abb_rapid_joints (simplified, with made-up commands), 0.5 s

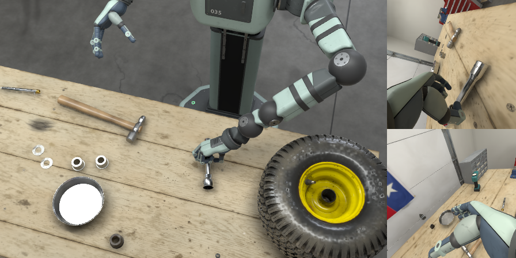R joints 170 56 63 142 80 2 86, 438 -229 389, 74 54 -41, 44 -84 -31, 81, tips 13 -10 103, 18 89 104, 3 90 105, -11 90 102. L joints 103 32 50 102 9 6 -104, 529 41 31, 32 -5 -94, -25 96 -13, 19, tips 14 -17 90, 14 -61 91, 5 -37 62, -9 -34 56. Torso joints 790. Camera 1081 174 1271, -46 -14 -88, -27 96 -2
T_ROB_R: MoveAbsJ [169.5,56.0,62.8,141.7,79.5,1.5,85.7], v10, fine, tool0;
T_ROB_R: g_MoveTo 80.6;
T_ROB_R: Set_thumb [12.5,-10.3,103.3];
T_ROB_R: Set_index [17.8,89.0,104.3];
T_ROB_R: Set_middle [3.3,89.6,105.3];
T_ROB_R: Set_ring [-10.6,89.9,102.2];
T_ROB_L: MoveAbsJ [102.6,31.8,50.4,102.2,9.1,5.7,-103.5], v10, fine, tool0;
T_ROB_L: g_MoveTo 19.1;
T_ROB_L: Set_thumb [13.7,-17.3,90.4];
T_ROB_L: Set_index [13.7,-61.4,91.4];
T_ROB_L: Set_middle [5.1,-36.6,62.5];
T_ROB_L: Set_ring [-8.7,-33.8,55.6];
Set_torso [790.0];

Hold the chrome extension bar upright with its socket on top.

T_ROB_L: MoveAbsJ [101.0,31.2,49.9,100.9,7.8,5.8,-104.5], v30, fine, tool0;
T_ROB_L: g_MoveTo 19.3;
T_ROB_L: Set_thumb [13.7,-17.1,90.5];
T_ROB_L: Set_index [13.6,-61.5,91.4];
T_ROB_L: Set_middle [5.1,-37.4,62.6];
T_ROB_L: Set_ring [-8.7,-33.8,56.2];
